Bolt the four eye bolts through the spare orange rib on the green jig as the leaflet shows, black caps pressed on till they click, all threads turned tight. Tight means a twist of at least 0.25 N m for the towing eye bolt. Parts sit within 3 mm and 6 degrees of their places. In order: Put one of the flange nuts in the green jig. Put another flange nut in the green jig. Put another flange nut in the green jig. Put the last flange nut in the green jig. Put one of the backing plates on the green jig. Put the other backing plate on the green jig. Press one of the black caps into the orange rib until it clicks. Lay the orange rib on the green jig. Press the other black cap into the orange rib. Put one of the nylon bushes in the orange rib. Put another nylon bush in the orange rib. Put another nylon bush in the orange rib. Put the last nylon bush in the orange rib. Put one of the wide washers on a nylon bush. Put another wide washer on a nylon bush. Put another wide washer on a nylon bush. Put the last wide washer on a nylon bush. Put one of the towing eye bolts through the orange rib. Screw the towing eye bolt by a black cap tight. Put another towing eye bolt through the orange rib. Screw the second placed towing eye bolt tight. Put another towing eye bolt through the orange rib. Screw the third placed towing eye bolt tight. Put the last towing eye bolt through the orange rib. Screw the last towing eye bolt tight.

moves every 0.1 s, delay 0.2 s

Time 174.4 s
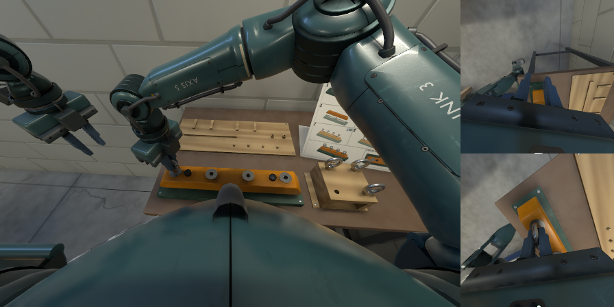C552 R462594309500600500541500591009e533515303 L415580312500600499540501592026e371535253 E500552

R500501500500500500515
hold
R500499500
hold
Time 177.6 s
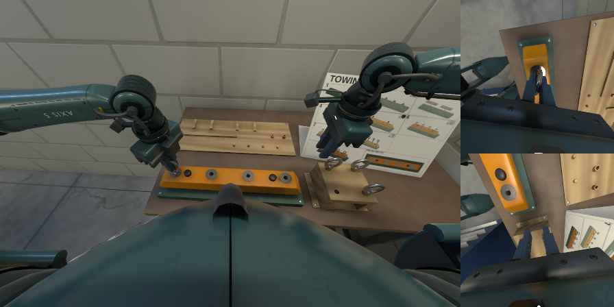C552 R571585314499600500510500600024e630520264 L462596308499600499543502590009e390538288 E500552

R518500501500499499500
R509500501
hold
hold
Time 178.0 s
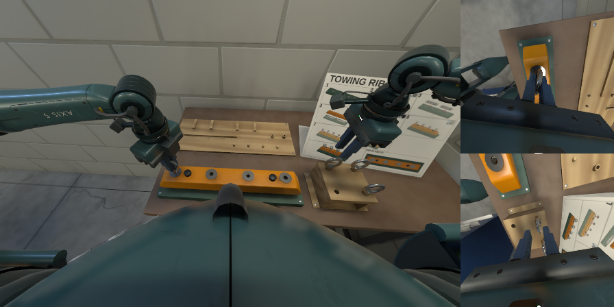C552 R582585314499600500507500600024e633524259 L462596308499600499543502590009e390538288 E500552

R500500500
R500502500 L500499500500504500500
R500510500 L500499500500523500500
R500519499 L500499501500544500500
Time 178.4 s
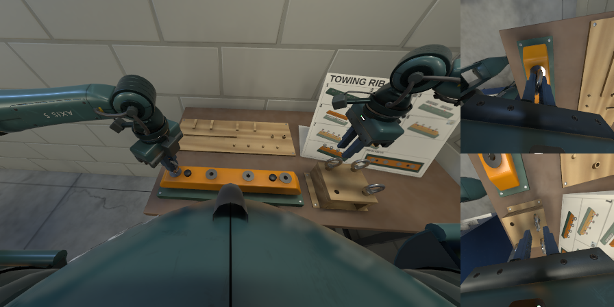C552 R582585314500600500507500600024e633524259 L462596308499600499545502589009e390538288 E500552

R500525499 L500499501501555500500
R500527500 L500499500501556499500
R500524500 L500499500500557499500e499497499
R500519500e500508503 L500499500500556500500
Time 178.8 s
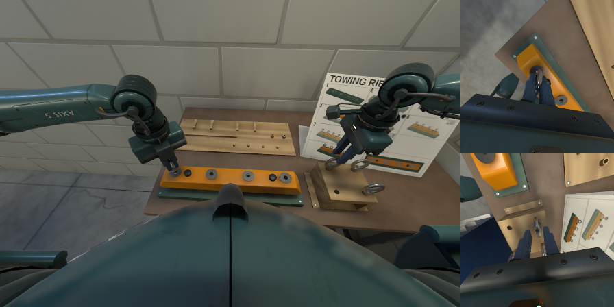C552 R582595314500600500507500600024e633526260 L462596308499600499592501538009e390539288 E500552

R500513500 L500499500500556500500
R500509500500500500476 L500499500500557500500
R500504500 L500499500500557499500
L500499500500557499500e499498500
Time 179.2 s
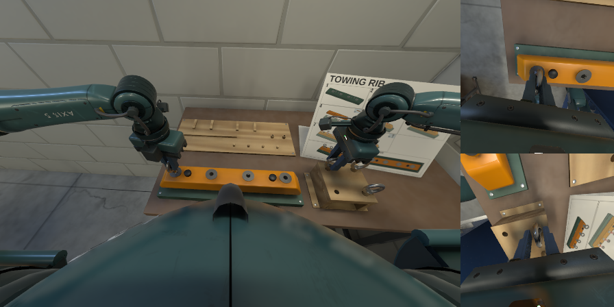C552 R582601314500600500507500600024e632529261 L462596308499600499591500458009e390538288 E500552

L500499500500557500500
R500500500 L500499500500558500500
L500499500500557500500
L500499499500552499500
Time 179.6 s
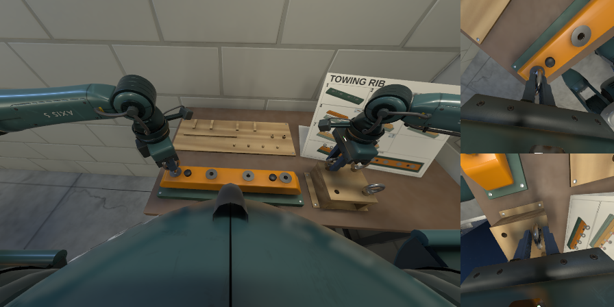C552 R582601314500600500507500600022e633529261 L462596308499600499540499408009e390538288 E500552

L500499499500535500500e500497501
L500499500500514500500
hold
hold
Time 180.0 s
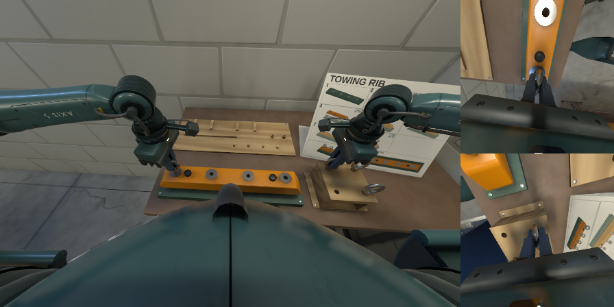C552 R582602314500600500507500600009e633529262 L462596308499600499480499402009e390538288 E500552

hold
hold
L500498500
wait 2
R500482500 L500497500500477500540
R500462500 L500497500500453500540
R500448500 L500498499500443500540
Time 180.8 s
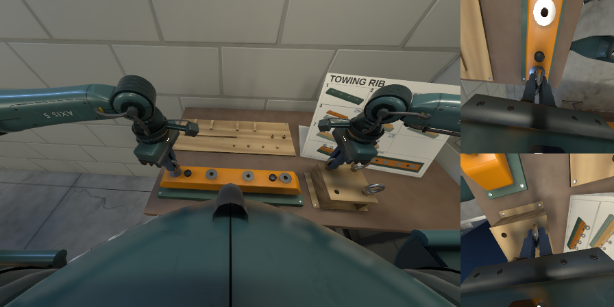C552 R582601314500600500507500600009e633529262 L462596308499600499483499402009e390538288 E500552

R497447499500499500500 L500498499500443500540e499498500
R484455498499496500500 L500498500500443500540
R468465496499493500500e489477517 L500498500500442500540
R454477494500491500500e483475525 L500501500499442500537
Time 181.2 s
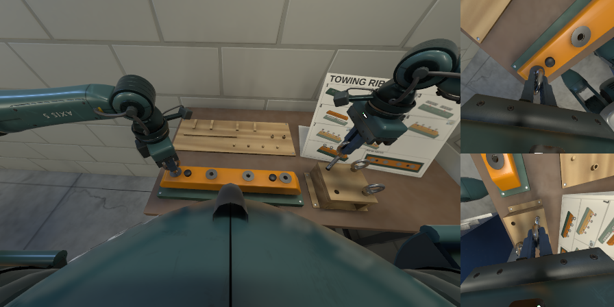C552 R580578314499600500505500600009e632524260 L462595308500600499568499427021e389538288 E500552

R448486492500490500500e478476530 L500501500499443500500
R444492491500488500500e473477534 L500500500500442500500
R442495492500488501500e468478536 L500500500500442501460
R441497492500488501500e464480536 L500500500500442500460
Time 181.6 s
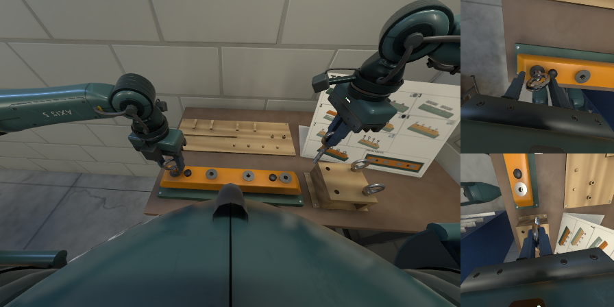C552 R559571311500600500490500599009e623513273 L462595308500600499600500501057e389538288 E500552

R443499492500488501500e460483535 L500500500500443500460
R443502492500488501500e456486534 L500500500500442500460
R444503492500489501500e454489531 L500500500500446500490
R449507493500490501500e456494527 L500500500500465500490
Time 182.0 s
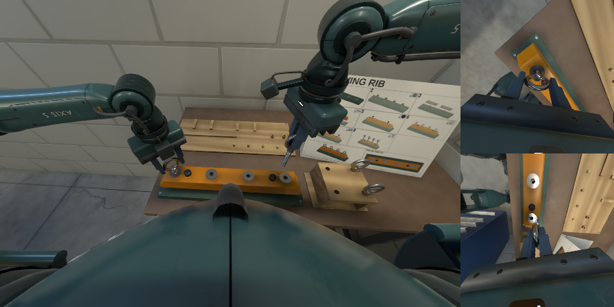C552 R538571308501600500475500597009e611507284 L462595308500600499573501568048e390538288 E500552

R458509495500492501500e462498521 L500500500500487500490
R474512497500495501500
R488513499 L500500500500500500500
R496509500500499501500
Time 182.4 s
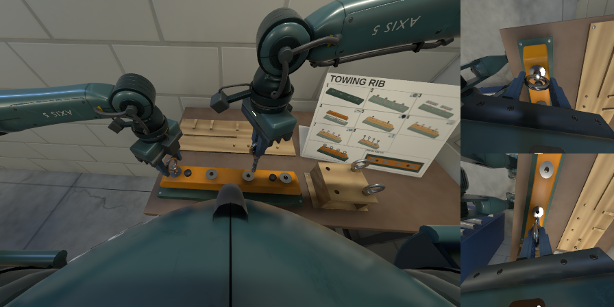C552 R518574305501600499462501592009e591504297 L462595308500600499540501592048e390538288 E500552

hold
hold
hold
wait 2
L500501500
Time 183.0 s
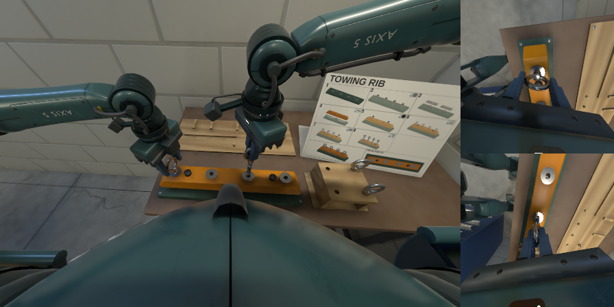C552 R517577305500600499461500592009e590505298 L462595308500600499540501592048e390538288 E500552

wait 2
R500503500
R500507500
R500508500
R500506501
R500505500
R500505500
